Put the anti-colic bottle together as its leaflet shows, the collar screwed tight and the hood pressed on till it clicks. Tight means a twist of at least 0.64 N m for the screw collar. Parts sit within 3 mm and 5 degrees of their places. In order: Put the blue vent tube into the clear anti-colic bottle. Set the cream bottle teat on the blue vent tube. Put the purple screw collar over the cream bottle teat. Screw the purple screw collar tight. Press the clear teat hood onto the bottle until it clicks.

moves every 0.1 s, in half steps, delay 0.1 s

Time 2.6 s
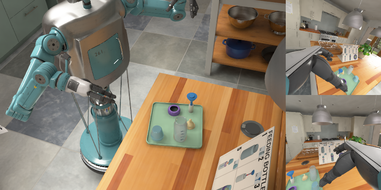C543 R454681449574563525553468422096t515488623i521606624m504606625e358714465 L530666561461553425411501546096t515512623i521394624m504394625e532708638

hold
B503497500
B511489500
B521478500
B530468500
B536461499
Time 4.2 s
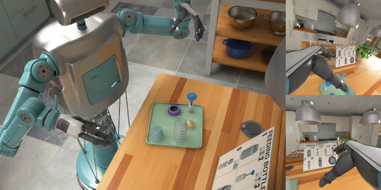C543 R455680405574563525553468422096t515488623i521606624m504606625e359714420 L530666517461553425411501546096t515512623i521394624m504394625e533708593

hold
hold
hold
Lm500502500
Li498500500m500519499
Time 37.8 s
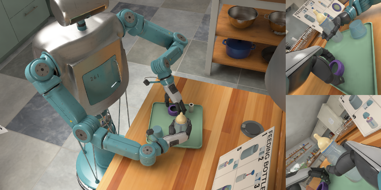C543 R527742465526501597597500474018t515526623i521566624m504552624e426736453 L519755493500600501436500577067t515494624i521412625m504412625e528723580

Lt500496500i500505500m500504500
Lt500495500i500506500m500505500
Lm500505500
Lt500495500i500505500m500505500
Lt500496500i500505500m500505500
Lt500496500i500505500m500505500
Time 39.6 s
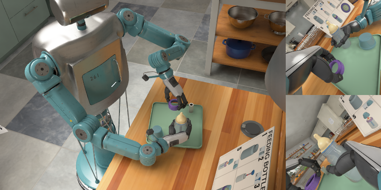C543 R527742465526501597597500474018t515526623i521566624m504552624e426736453 L520739489500600500425500566051t515487624i522422626m503420625e530719570

L507418456501454498500e526396407
L506424454501450498500e526356416
L509424453500446500500e512338425
L510430451500442500500e492350430
L510438451498442499500e470372428
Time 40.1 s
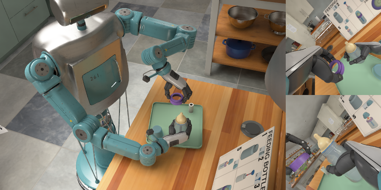C543 R527742465526501597597500474018t515526623i521566624m504552624e426736453 L522719478500600501404500527051t515487624i522422626m503420625e535690547

L509452448498442499500e458398430
L509462448498442499500e449422433
L508472450498444499500e443442432
L508484450500444500500e439458432
L507496452498446499500e432476432
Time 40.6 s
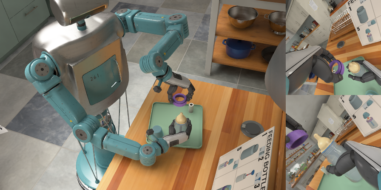C543 R527742465526501597597500474018t515526623i521566624m504552624e426736453 L524709464500600500403500475051t515487624i522422626m503420625e524665528

L508508455498450499500e432494435
L507512465498462499500e444506448
L506510476498474499500e459508462
L504506488498486499500
hold
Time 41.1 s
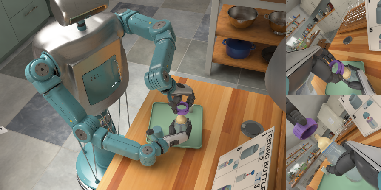C543 R527742465526501597597500474018t515526623i521566624m504552624e426736453 L525710455500600500418500442051t515487624i522422626m503420625e509663514

L500502500
hold
hold
L498512499
L499526497
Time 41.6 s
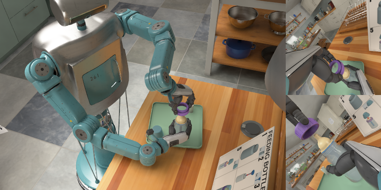C543 R527742465526501597597500474018t515526623i521566624m504552624e426736453 L525711455500600499419500442051t515487624i522422626m503420625e508664513

L499550497
L499566497
L500562500
L500546500
L500528500
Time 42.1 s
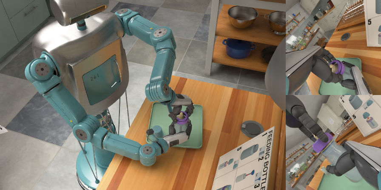C543 R527742465526501597597500474018t515526623i521566624m504552624e426736453 L525724455500600500419500442051t515487624i522422626m503420625e509671512

L500518500
hold
L500502500501500503500
hold
hold
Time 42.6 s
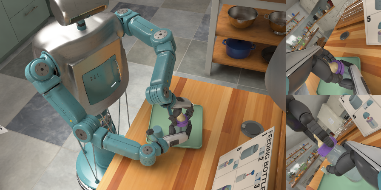C543 R527742465526501597597500474018t515526623i521566624m504552624e426736453 L525727454499600500419499442051t515487624i522422626m503420625e509673512

hold
L498504499500528500500
L498504499500558500500
L498504499500582500500
L497504501500596500500
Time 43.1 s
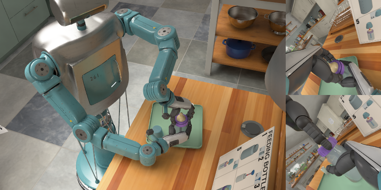C543 R527742465526501597597500474018t515526623i521566624m504552624e426736453 L525727454500600500406500465051t516487625i521422626m503421625e513672515

L497504501499604502500
L497504501499606502500t499483498i499511498m502506499
L496504503499606502500
L495504502499606502500
L496504503500606500500e540506578
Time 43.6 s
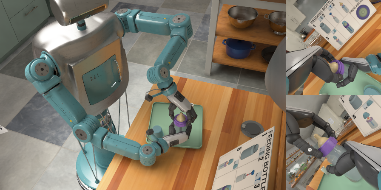C543 R527742465526501597597500474018t515526623i521566624m504552624e426736453 L524727454499600500415499553051t516487625i521422625m504421625e529669534

L495504504500606500500
L497504505499602502500
L498504504499596502500
L498504504499592502500
L498504504499590502500
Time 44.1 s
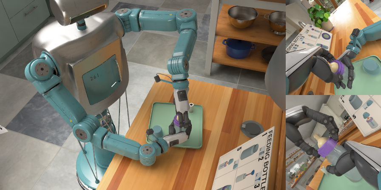C543 R527742465526501597597500474018t515526623i521566624m504552624e426736453 L523727455500600500489499599051t515487624i521422625m505420625e536673549

L501504503499590502500
L501504503500594500500e489554465
L503504504500600500500
L503504504499604502500
L501504503499598502500
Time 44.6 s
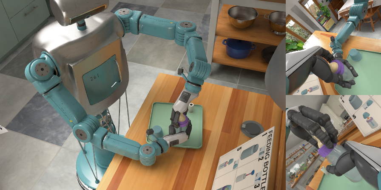C543 R527742465526501597597500474018t515526623i521566624m504552624e426736453 L523728456500600500566500575051t515487624i521422625m505420625e535684544

L501504503500578500500
L502504501500560500500e451482429
L502502501500552500500
L503502499501548498500
L500502500501534498500
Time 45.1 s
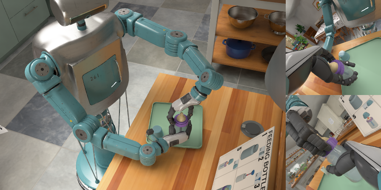C543 R527742465526501597597500474018t515526623i521566624m504552624e426736453 L524728456499600500597501523051t515487624i521422625m505420625e522683524

hold
L501502503500504500500
hold
hold
Lt501490499i499506499m500504499
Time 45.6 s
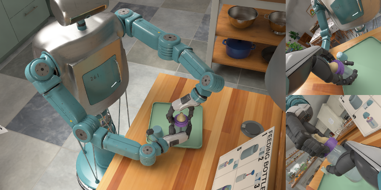C543 R527742465526501597597500474018t515526623i521566624m504552624e426736453 L524728456499600500599501513051t515487624i521422625m505420625e515681516

Lt500498500i500501500m500501500
Lt500501500i500499500m500499500
Lt500501500i500499500m500498500
Lt500502500i500498500m500498500
Lt500502500i500498500m500497500
Lt500507500i500492500m500494500
Lt500505500i500493500
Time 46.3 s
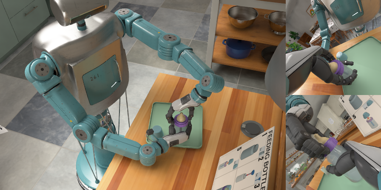C543 R527742465526501597597500474018t515526623i521566624m504552624e426736453 L524728456499600500599501512058t515490625i521418625m504417625e515681516

Li500495500
hold
L500500500500492500500
L499500497500476500500
L500500500500460500500
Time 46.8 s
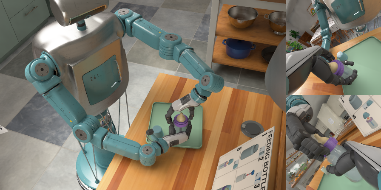C543 R527742465526501597597500474018t515526623i521566624m504552624e426736453 L524728456500600500599500517067t515494625i521412625m504412625e516682517

L499500502500448500500
L497502501500428500500e564508593
L496500498499410502500
L496500498499402502500
L498500499499402502500e533466579
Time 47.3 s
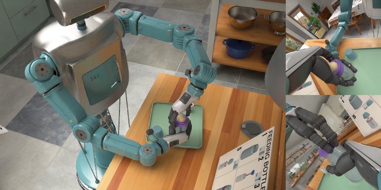C543 R527742465526501597597500474018t515526623i521566624m504552624e426736453 L523728456500600501571499571067t515495625i521412625m504412625e532684538

L499500497499406502500
L499498497499410502500
L499500497498416499500
L499500497500414500500e496470498
L499500497500410500500
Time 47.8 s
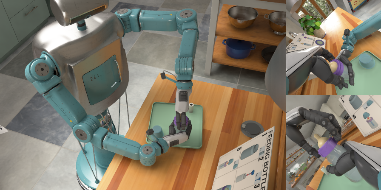C543 R527742465526501597597500474018t515526623i521566624m504552624e426736453 L523728455500600501498499600067t515495625i521412625m504412625e537674550

L500500496500406500500
L503498495498396499500
L503498495500388500500
L505500496501382498500
L504500497501382498500e443498407
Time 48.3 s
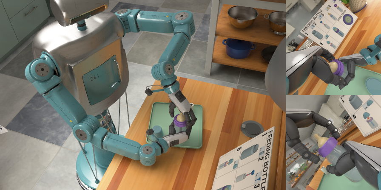C543 R527742465526501597597500474018t515526623i521566624m504552624e426736453 L524728454499600500419499559067t515495625i521412625m504412625e532670539

L503500499501382498500
L504500502501382498500
L502502501503384499500
L501502503503394499500
L496500503502434501500
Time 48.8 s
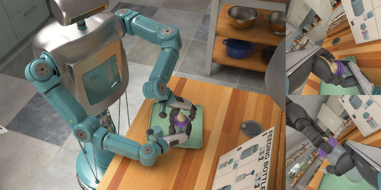C543 R527742465526501597597500474018t515526623i521566624m504552624e426736453 L525728454500600500409500460067t515495625i521412625m504412625e516673517

hold
hold
hold
L500502500t500499500i500501500m500501500
Lt500495500i500505500m500505500
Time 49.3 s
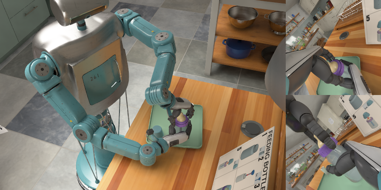C543 R527742465526501597597500474018t515526623i521566624m504552624e426736453 L524728454500600500418500443067t515495625i521412625m504412625e509676512

hold
Li500505500m500505500
Lt500496500i500505500m500505500
Lt500496500i500505500m500505500
Lt500496500i500505500m500505500
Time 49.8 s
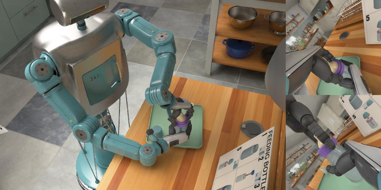C543 R527742465526501597597500474018t515526623i521566624m504552624e426736453 L524728454500600500418500443055t515489625i521419625m504419625e510676512

Lt500499500i500501500m500501500
Lt501485498i500509499m500504499
Lt502471495i499517497m500508498
Lt502464491i499523495m500512497
L500500500500516500500
L498500499500542500500t502464490i499525494m500515496
L498500499500570500500
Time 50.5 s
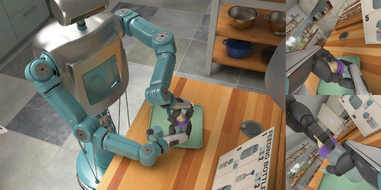C543 R527742465526501597597500474018t515526623i521566624m504552624e426736453 L524728454500600500416500446050t516486624i521421625m504421625e511675513

L498500499500590500500e559476560
L498500499500600500500
L497500501500604500500
L497500501499604502500e556488579
L496500503501604503500
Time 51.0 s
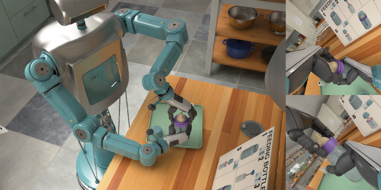C543 R527742465526501597597500474018t515526623i521566624m504552624e426736453 L524728454501600500402501522050t516486624i521421625m503421625e525671528

L496500503501604503500
L496500503499604502500
L496500503499600502500e526512561
L498500504499596502500
L499500502501592503500
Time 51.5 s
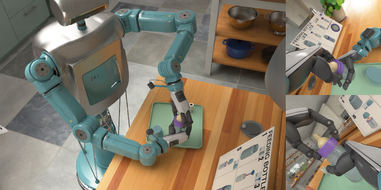C543 R527742465526501597597500474018t515526623i521566624m504552624e426736453 L523728455501600501459500591050t515486624i521421625m503421625e535672547

L499502502501588503500
L502500501501586503500t501465491
L502500501499590502500
L501500503499594502500
L501500503500598500500
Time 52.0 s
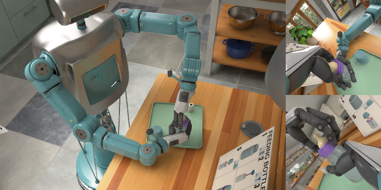C543 R527742465526501596596500474018t515526623i521566624m504552624e426736453 L523728455500600500537499593050t515486624i521421625m503421625e536680548

L502500501500602500500
L500500500500588500500
L500500500500568500500
L502500501501554498500
L502500501502550496500
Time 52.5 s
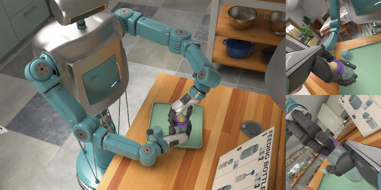C543 R527742465526501597597500474018t515526623i521566624m504552624e426736453 L524729456499600500592501539050t514486624i521422625m503421625e526685529

L500500500502540496500
L500498500501522498500
hold
hold
L500500500
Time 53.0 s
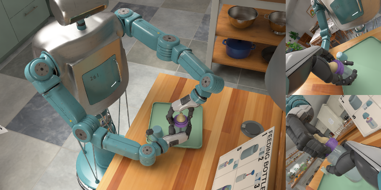C543 R527742465526501596596500474018t515526623i521566624m504552624e426736453 L524729456499600500599501512050t514487624i521422625m503422625e514682515

hold
hold
Rt500510498i499497500m500497499 Lt501470493i500519496m501511497
Rt501521494i499490498m501493497 Lt500488499i500507499m501504499
Rt502531488i499483494m501490494 Lt500501500i500499500m500499500
Lt500501500
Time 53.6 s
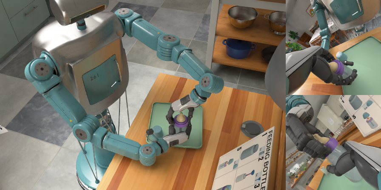C543 R527742465526501596596500474014t515528622i520564624m505551624e426736453 L524729456500600500599500512051t514488625i521422625m504421625e514682515

Ri500486496m500492496 Lt500501500i500498500m500498500
Rt502526491i500490498m499494498 Lt500501500i500498500m500498500
Lt500505500i500495500m500495500
Lt501508499i500491500m500491500
Lt501505500i500493500m500494500
Lt501502500i500497500m501497500
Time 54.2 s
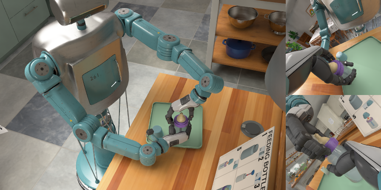C543 R527742465526501597597500474010t515529622i520561623m503549622e426735453 L524728456500600500599500512063t514493624i521415625m503415625e514682515

L500500500500498500500t501499500
L501500498500482500500
L500500500500464500500
L499500502500452500500t500499500e569514579
L498500499500434500500
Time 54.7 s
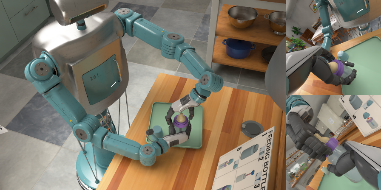C543 R527742465526501597597500474010t515529622i520561623m503549622e426735453 L524729456500600501597500525068t515495624i521412625m504412625e521683522

L496500498500414500500
L498500499497402501500e555494601
L498500499497400501500
L498500499497404501500
L499500497497408501500
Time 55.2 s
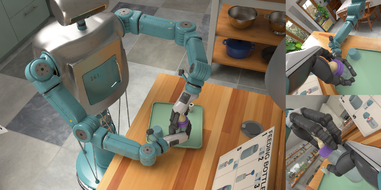C543 R527742465526501597597500474010t515529622i520561623m503548622e426736453 L524729456501600501554498584067t515494624i521412625m504412625e535683544

L499500497497412501500
L499498497499412502500
L501500498499410502500
L501500498500406500500
L502500496500398500500
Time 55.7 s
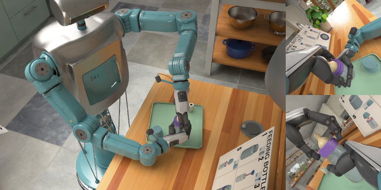C543 R527742465526501597597500474010t515529622i520561623m503548622e426736453 L523729455500600501477499597067t515494624i521412625m504412625e536674549

L502498496498390499500
L504498497499384497500
Rt501528489i500489497 L503500499501382498500e446494409
L502500501500382500500
L502500501501382498500
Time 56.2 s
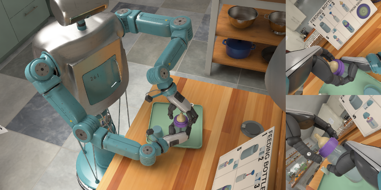C543 R527742465526501597597500474010t515529622i520561623m503548622e426736453 L524729455500600500406500535067t515494624i521412625m504412625e528672532

L501502503503382499500e423508414
L498502504502388501500
L497498501500426500500
L496502503502470501500
hold
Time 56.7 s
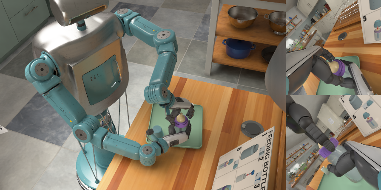C543 R527742465526501597597500474010t515530621i520561623m503548622e426736453 L524728455500600500417500445067t515494624i521412625m504412625e511675513

hold
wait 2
Lt500497500i500502500m500502500
Lt500494500i500505500m500505500
Li500505500
Lt500495500i500505500m500505500
